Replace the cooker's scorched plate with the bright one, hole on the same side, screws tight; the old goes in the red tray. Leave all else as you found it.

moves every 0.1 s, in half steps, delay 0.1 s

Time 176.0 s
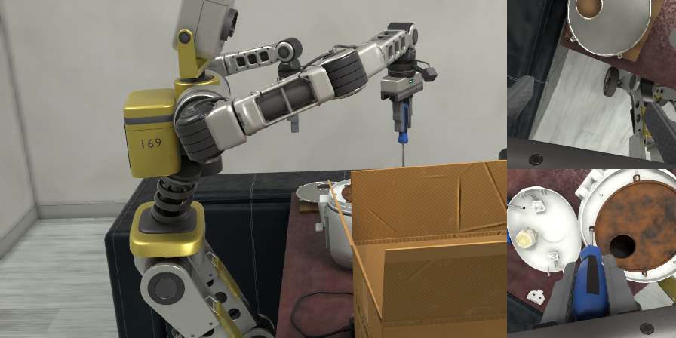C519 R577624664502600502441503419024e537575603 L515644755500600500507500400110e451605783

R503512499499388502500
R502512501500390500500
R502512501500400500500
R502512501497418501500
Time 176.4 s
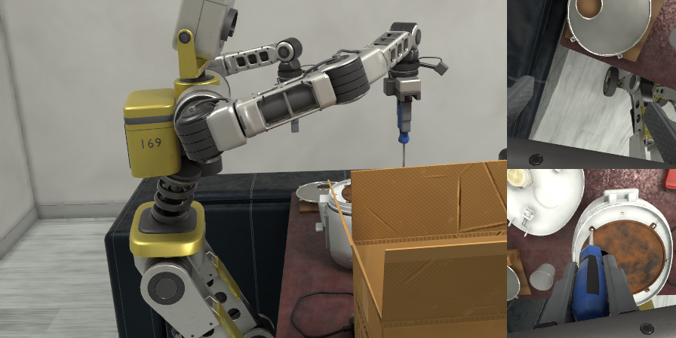C519 R578623664500600503527503404024e538578604 L515644755500600500507500400110e451605783

R502512501497452501500
R500512500499480502500
hold
hold
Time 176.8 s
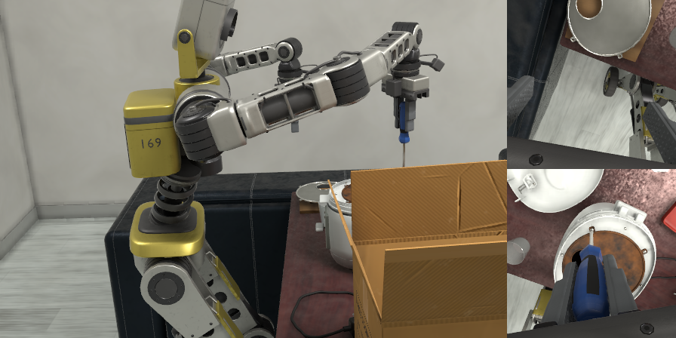C519 R578623664499600502553502415024e538579605 L515644755500600500507500400110e451605783

R500506500499510502500
R500500500499524502500
R500498500499550502500
R501498498499576502500e499490502
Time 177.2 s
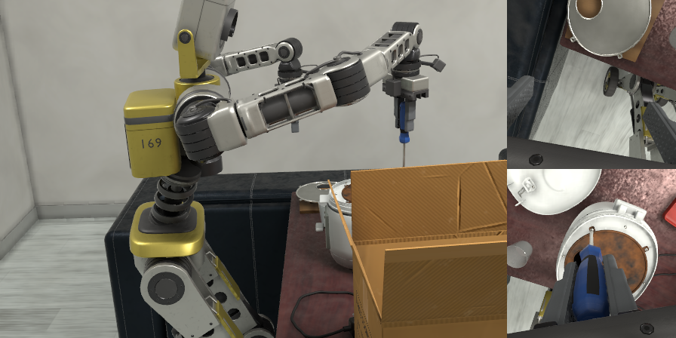C519 R578623665499600502541503409024e537579605 L516644755500600500507500400110e451605783

R501498498497596501500
R500498500499608504500
R500500500499612504500
R502500501497612501500
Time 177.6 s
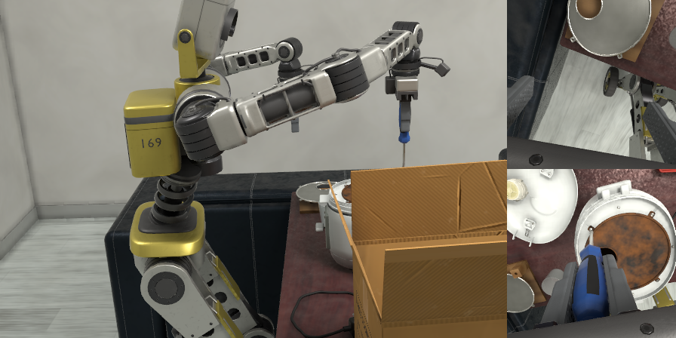C519 R578623664498600502470502405024e537577605 L516644755500600500507500400110e451605783

R502500501497612501500e494484505
R499500502497614501500
R499500502497614503500
R500500500497614503500
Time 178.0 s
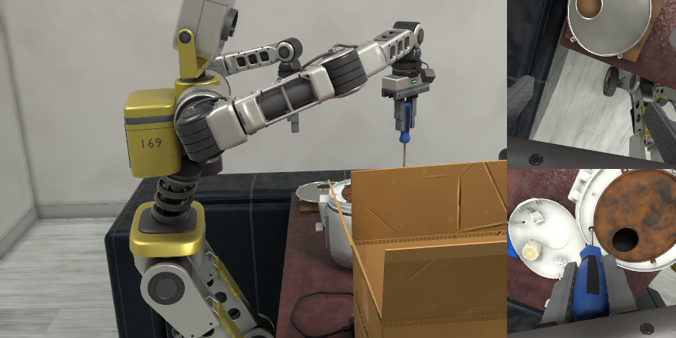C519 R578623664498600502414499450024e536574606 L516644755500600500507500400110e451605783

R500500500497614501500
R500500500496614501500
R499498502496612501500
R502500501497612501500
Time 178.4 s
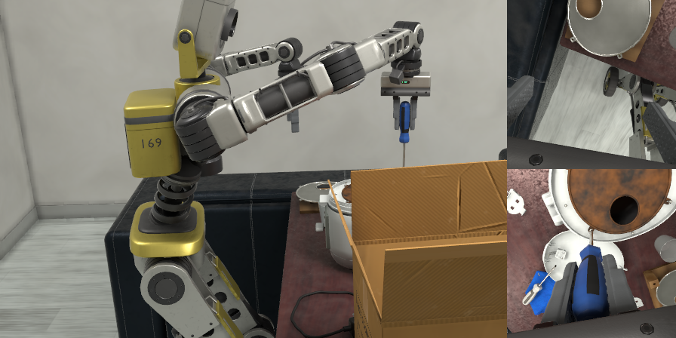C519 R578623665498600500409498541024e535572608 L516644755500600500507500400110e451605783

R501500503497614501500
R502500501496614501500e493484510
R499500502496614501500
R499498502496614501500
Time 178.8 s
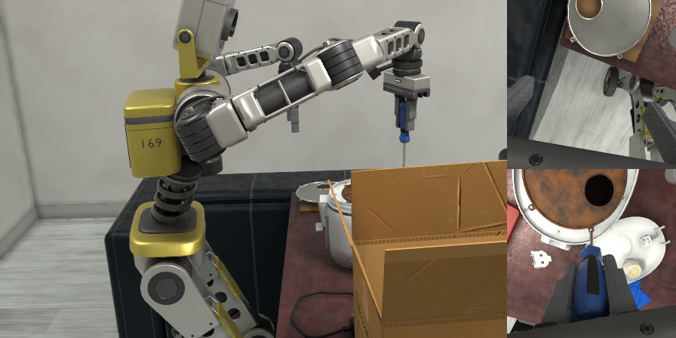C519 R578623665497600500460499592024e534571609 L516644755500600500507500400110e451605783

R500500500496614501500
R502500501496612501500
R500500500496612499500
R499500502496614499500
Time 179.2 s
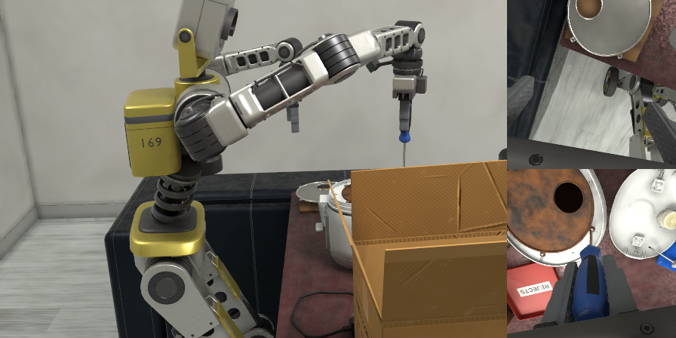C519 R579623665497600500542502591024e533568611 L516644755500600500507500400110e451605783

R499500502496614499500
R502500501496612501500e490488513
R500500500496600501500
R500500500498582499500
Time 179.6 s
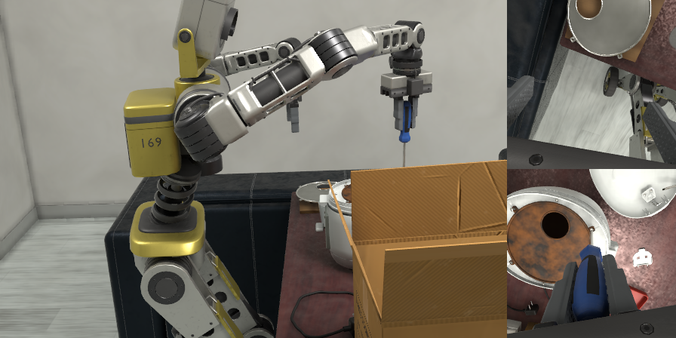C519 R579623665496600499598504520024e531565614 L516644755500600500507500400110e451605783

R500502500498548499500
R501506498
R500508500500502500500
R500512500
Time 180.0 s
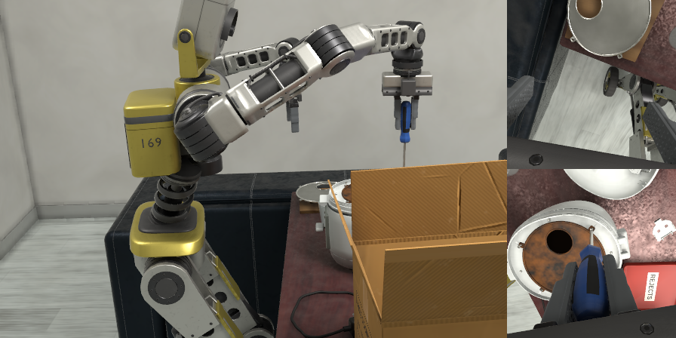C519 R579623665497600499599503490024e531565614 L516644755500600500507500400110e451605783

hold
hold
R501506503
R501500503
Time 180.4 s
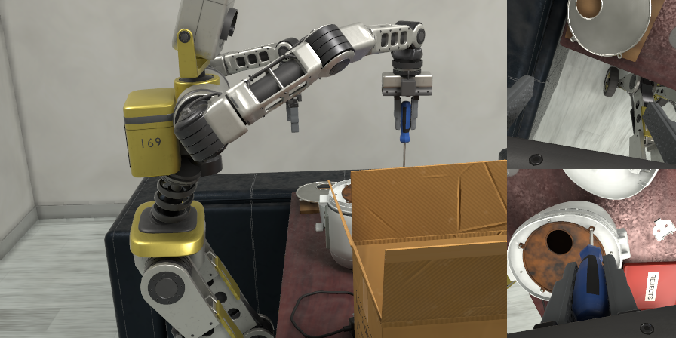C519 R579623665497600499599503490024e531565614 L515644755500600500507500400110e451605783

hold
R500504500
R500508500
R500512500
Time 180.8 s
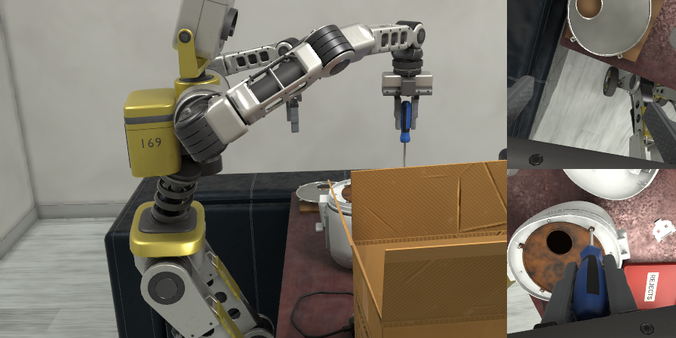C519 R579623665497600499599503490024e531565614 L516644755500600500507500400110e451605783

hold
R500514500
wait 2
R500514500500476500500
R500514500502456501500
R494514498502466494500
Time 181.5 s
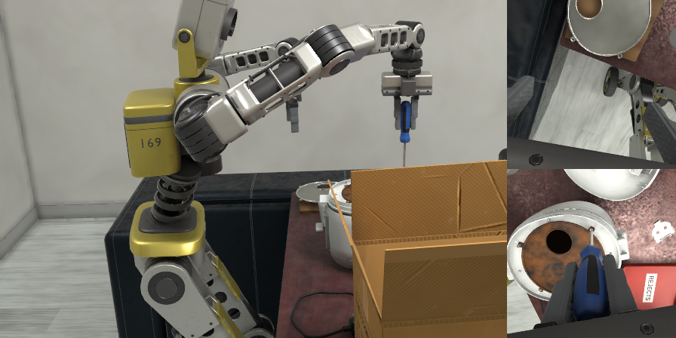C519 R579623665497600499600503497024e531565613 L515644755500600500507500400110e451605783

R486514498504482489500
R486514498503478490500
R496514499501464498500
R507514504496446507500
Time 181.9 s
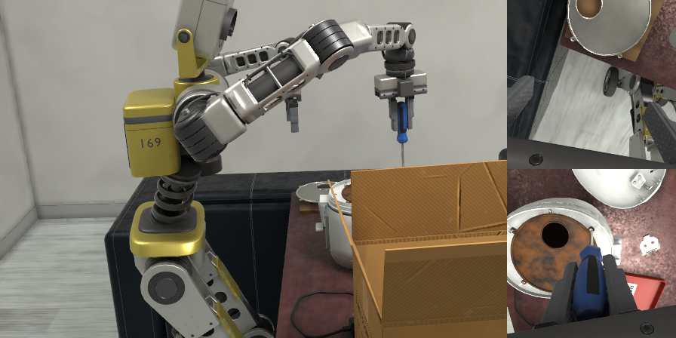C519 R576623665504600501598496520024e530562608 L515644755500600500507500400110e451605783

R515514507493430515500
R509514505495410509500
R501514503499396502500
R496514499502390501500
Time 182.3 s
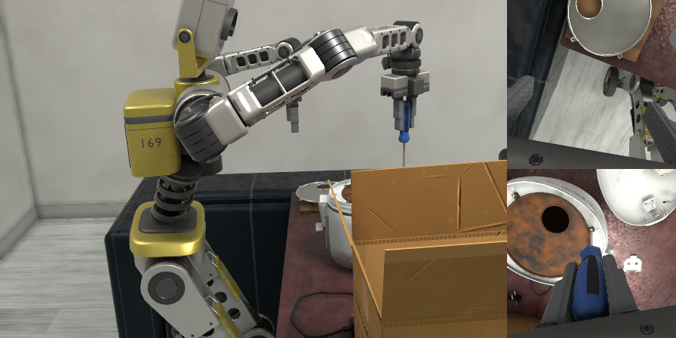C519 R578623666498600498572503569024e532567612 L516644755500600500507500400110e451605783

R498514499500388500500
R498514499499388502500e505508491
R498512499499388502500
R498512499500388500500
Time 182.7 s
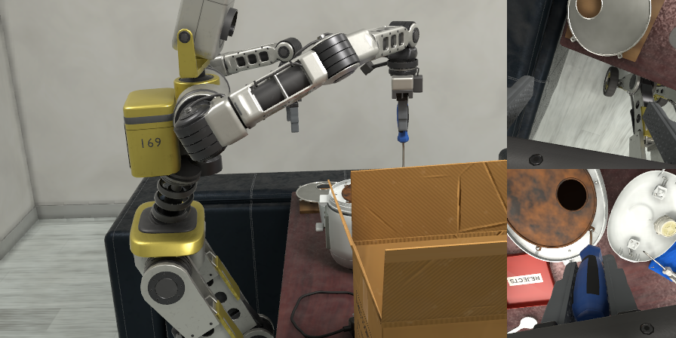C519 R577623666500600498510502599024e533568610 L515644755500600500507500400110e451605783

R498512499500388500500
R499512497500388500500
R499512497499388502500
R501512498499388502500
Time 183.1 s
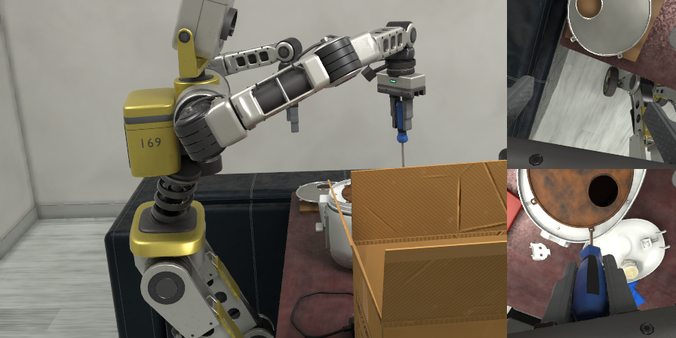C519 R577623666502600498435503576024e534570608 L515644755500600500507500400110e451605783

R501512498500388500500
R501512496500388500500
R501512496500388500500
R503512497499388502500e505514491
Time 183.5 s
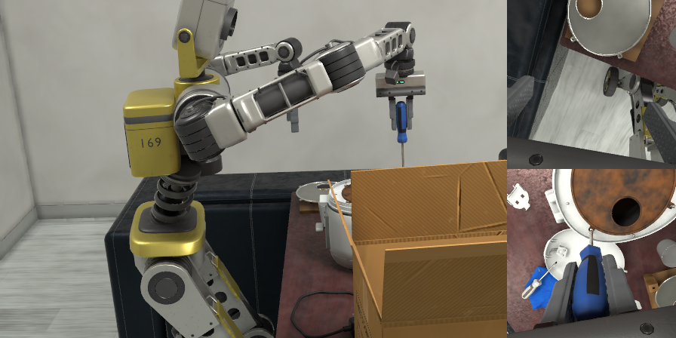C519 R577623665503600500400503506024e536572605 L515644755500600500507500400110e451605783

R503512497499388502500e504512493
R503512499500388500500e506514494
R503512499500388500500e506518494
R504512499500388500500e505518497
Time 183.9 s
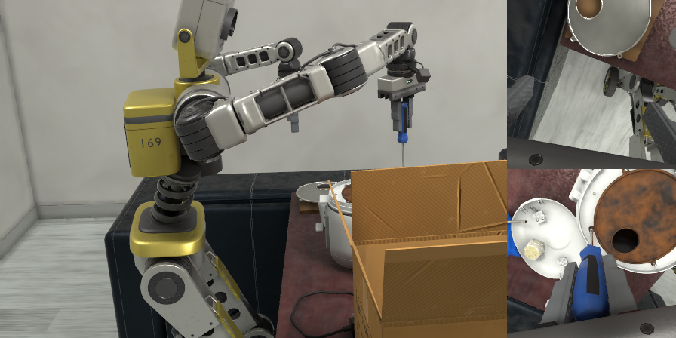C519 R577623664502600502427503432024e536574603 L515644755500600500507500400110e451605783

R504512499499388502500e506520502
R504512499499388502500e505516504
R504512501500390500500
R504512501500402500500
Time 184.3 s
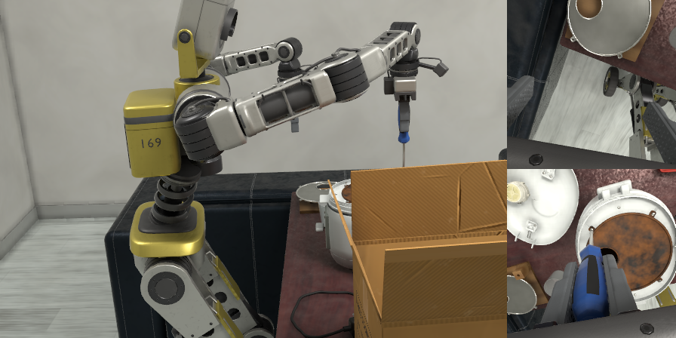C519 R578623664500600503509503400024e537577604 L516644755500600500507500400110e451605783

R503512503500420500500
R502512501500452500500
hold
hold
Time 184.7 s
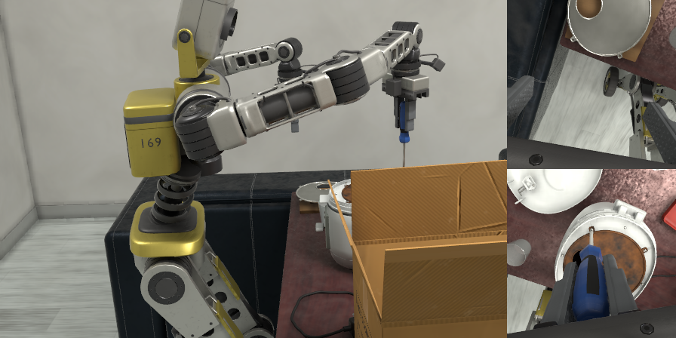C519 R578623664499600502552502414024e537578605 L515644755500600500507500400110e451605783

hold
R502506501499508502500
R502500501499524502500
R500498500499550502500
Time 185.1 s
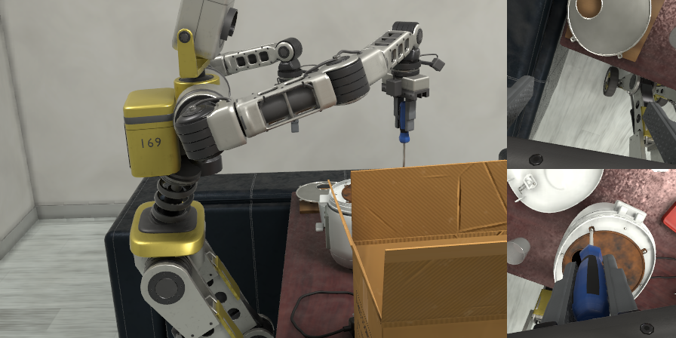C519 R578623664499600502550503414024e537578605 L515644755500600500507500400110e451605783

R500498500499576502500
R500498500499596502500
R500500500497608501500
R500500500497612503500
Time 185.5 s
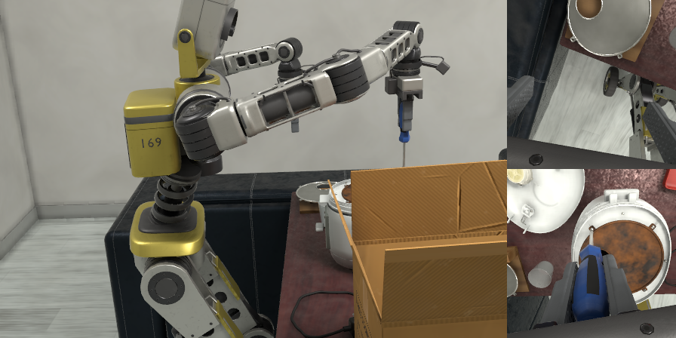C519 R578623664499600502491502400024e537577605 L516644755500600500507500400110e451605783

R500498500499614504500
R500498500497614501500e495486503
R500500500497614501500
R499500502497612501500
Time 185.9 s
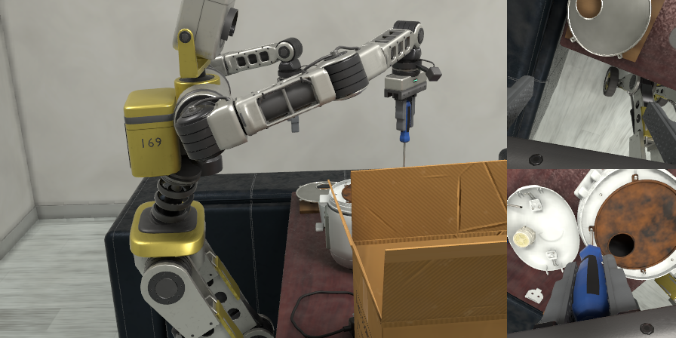C519 R578623664498600502426500433024e537575606 L516644755500600500507500400110e451605783

R502500501497612503500
R502500501497614503500
R500500500497614501500e496486507
R500500500496614501500
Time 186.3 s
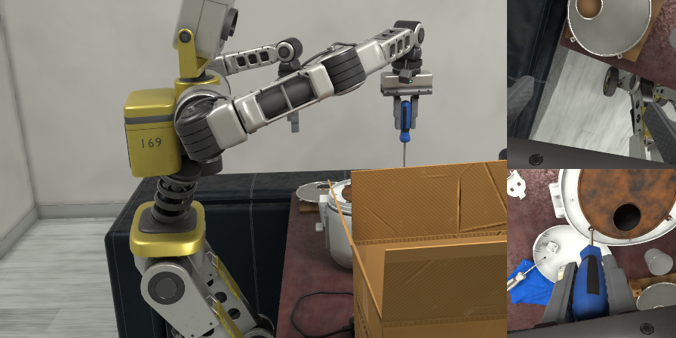C519 R578623665498600501402497521024e535573607 L516644755500600500507500400110e451605783

R499500502496614501500
R499500502497614501500
R501500503497612501500
R502500501496612501500
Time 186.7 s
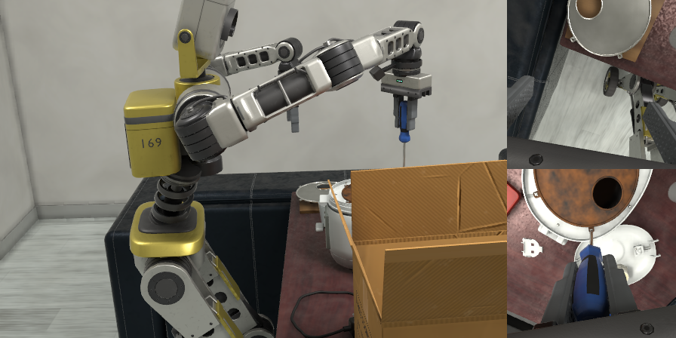C519 R578623665497600501451498587024e534571609 L516644755500600500507500400110e451605783

R499500502496614501500
R499500502496614501500e491484510
R499500502496614501500
R502498501496614501500
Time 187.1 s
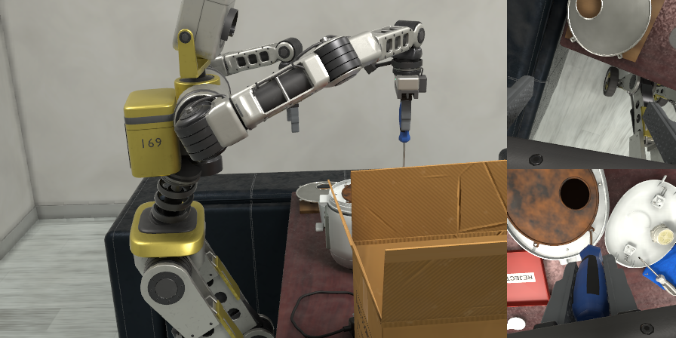C519 R578623665497600500532501595024e533568611 L516644755500600500507500400110e451605783

R502500501496614499500
R500498500496612499500
R500500500496610501500
R500502500496600501500
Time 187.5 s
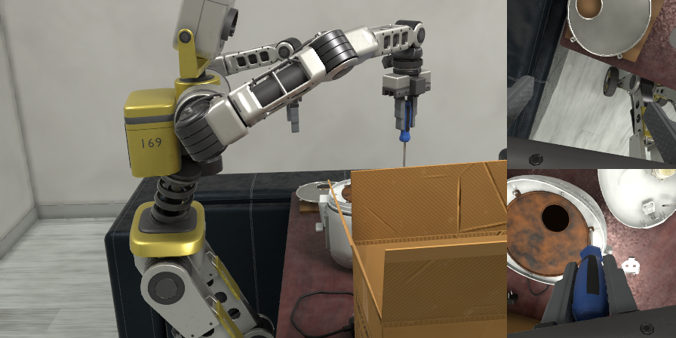C519 R579623665497600500592503539024e532566613 L516644755500600500507500400110e451605783

R500502500496582499500
R500502500498548499500
R500504500500518500500
R500508500
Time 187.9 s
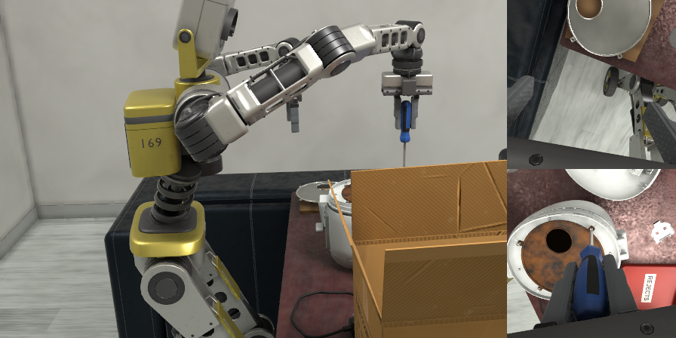C519 R579623665497600499600503492024e531565614 L516644755500600500507500400110e451605783

R500512500
hold
hold
R500512500500486500500
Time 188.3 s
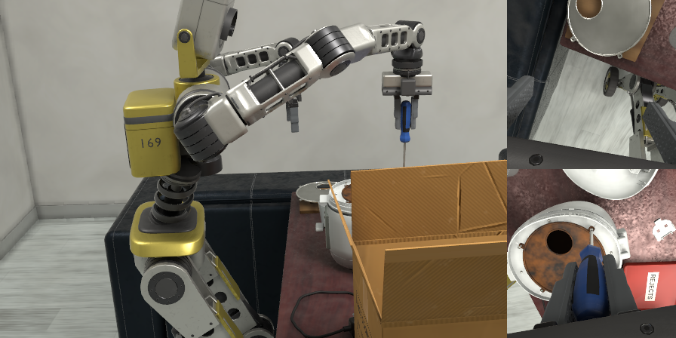C519 R579623665497600499599503490024e531565613 L515644755500600500507500400110e451605783

R498512499501474498500
R492512498502480492500
R487512496504486489500e491472470
R489512496503468490500
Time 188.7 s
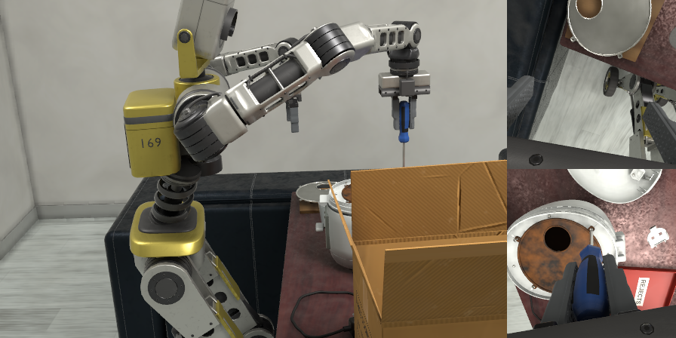C519 R577623665502600501600498503024e530562610 L515644755500600500507500400110e451605783

R497512501499446497500
R509512505496432507500
R515512507494422513500
R509512505495408509500
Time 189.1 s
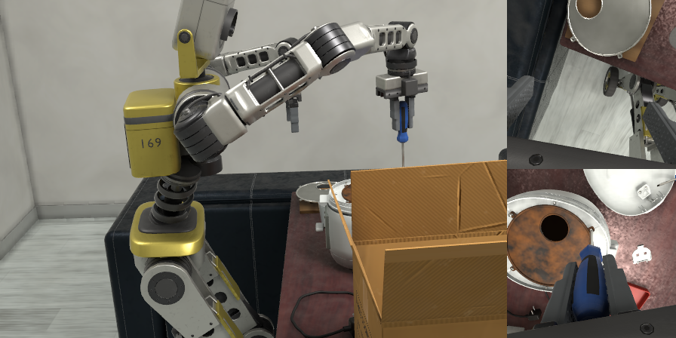C519 R578623665500600500592500540024e531563609 L515644755500600500507500400110e451605783

R501512503499394502500
R496512499502386501500
R498512499500386500500
R497512501500386500500
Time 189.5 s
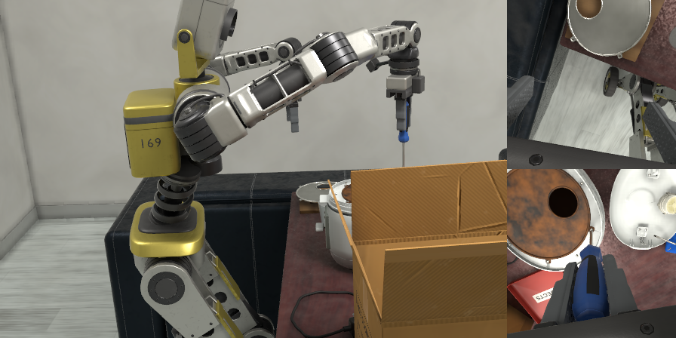C519 R578623666499600498539502592024e533568611 L515644755500600500507500400110e451605783

R498512499500386500500
R498512499500386500500
R499512497500386500500e506508487
R499512497500384500500e506506487
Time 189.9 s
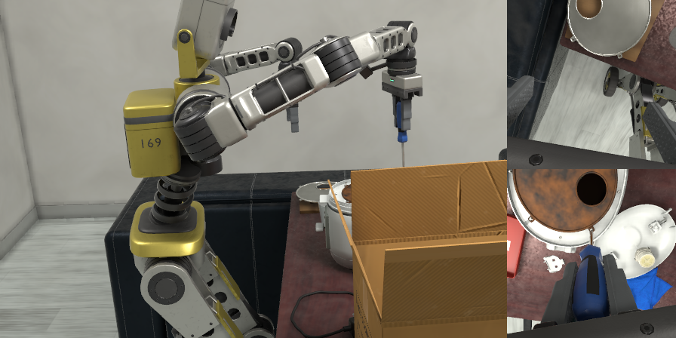C519 R577623666502600498460502591024e534570609 L515644755500600500507500400110e451605783

R499512497500384500500
R501512498500386500500
R501512498499386502500
R501512496500386500500
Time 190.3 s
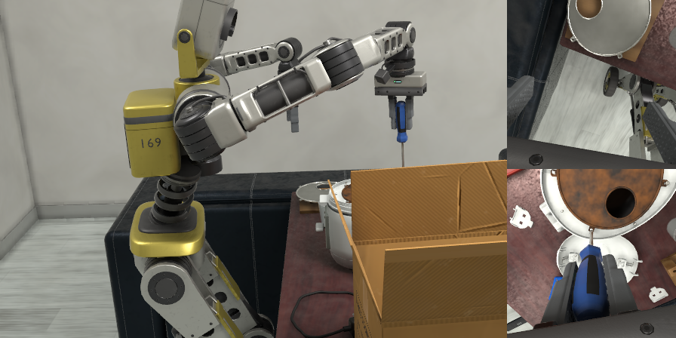C519 R577623665503600500403503523024e535571606 L515644755500600500507500400110e451605783

R501512496500388500500
R503512497500400500500
R503512499499418502500
R503512499500450500500
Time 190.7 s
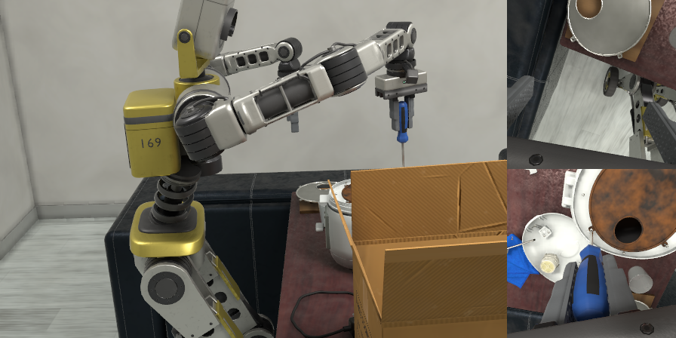C519 R577623664502600501411503454024e536574604 L515644755500600500507500400110e451605783

R500512500500480500500
hold
hold
R502506501499508502500
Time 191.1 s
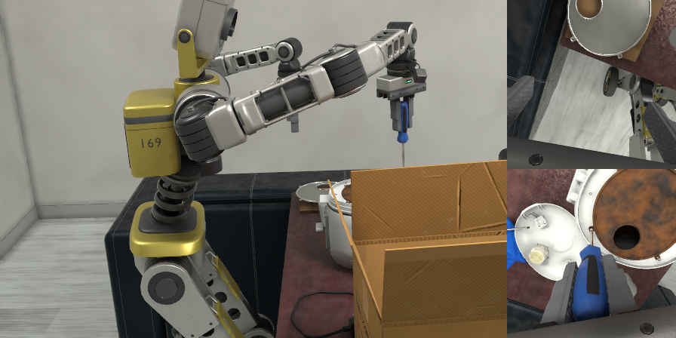C519 R577623664502600502415503447024e536574603 L515644755500600500507500400110e451605783

R502500501499524502500
R500498500502550501500
R500498500502576501500
R500498500501598503500e494484506
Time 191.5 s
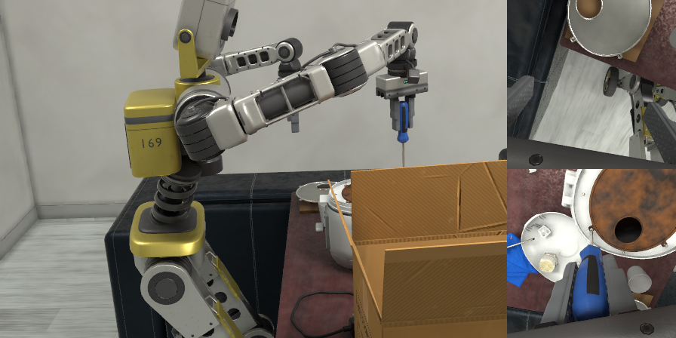C519 R577623665502600502404503472024e536574604 L516644755500600500507500400110e451605783

R502500501501610503500
R502498501501616503500
R502500501501618504500
R501500503499618504500
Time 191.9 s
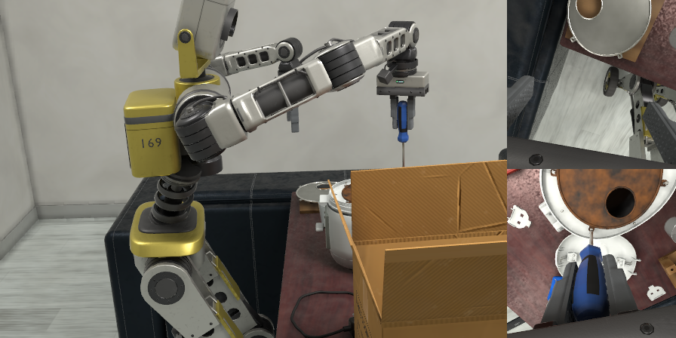C519 R577623665501600501414500551024e535571605 L516644755500600500507500400110e451605783

R503500503497618503500
R504500501497618501500
R502500501499618502500
R502500501497618503500e490486513
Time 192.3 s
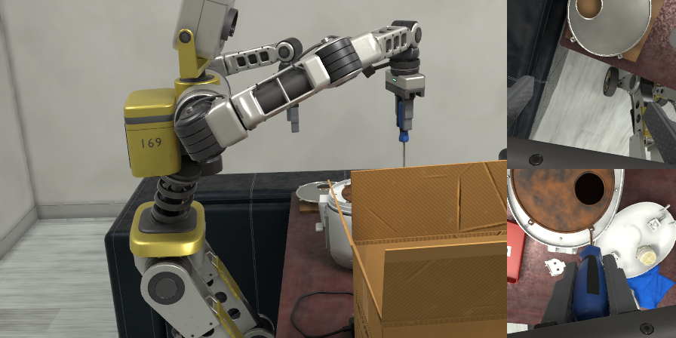C519 R578623665499600500485500599024e534570608 L516644755500600500507500400110e451605783

R503498503497618503500
R503500503497618501500
R502500501496618501500
R502500501496618501500
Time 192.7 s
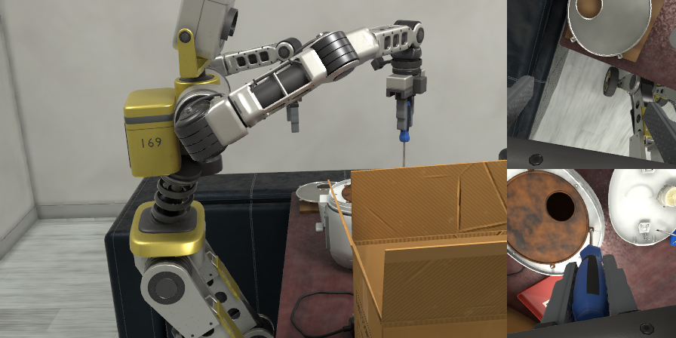C519 R579623665497600500574502567024e532567612 L516644755500600500507500400110e451605783

R499500502496616501500
R500502500496602499500
R503502499498582499500
R500502500500548500500
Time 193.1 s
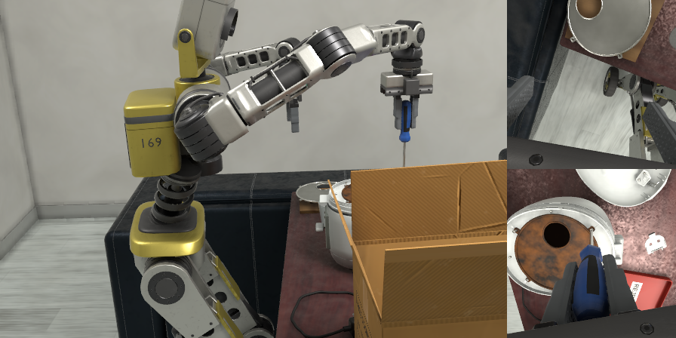C519 R579623666497600499600503505024e531566613 L516644755500600500507500400110e451605783

R500504500500518500500
R500508500
R500512500
hold
hold
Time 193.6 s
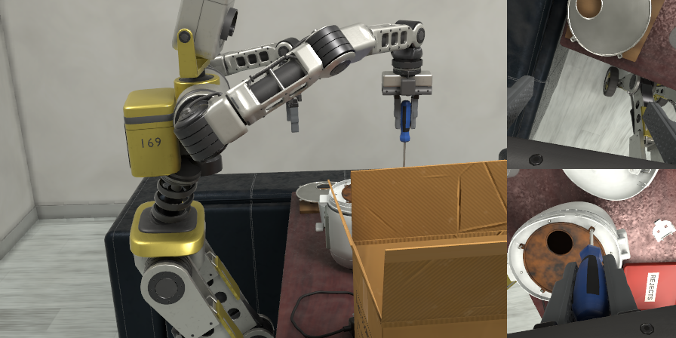C519 R579623665497600500599503490024e531565613 L515644755500600500507500400110e451605783

R500506500
R500500500
R500502500
R500504500
R500510500
R500512500
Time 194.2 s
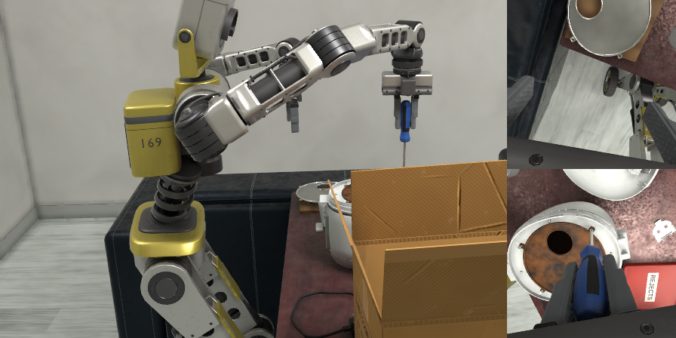C519 R579623665497600500599503490024e531565613 L516644755500600500507500400110e451605783

R500514500
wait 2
R500506500
R501500498
hold
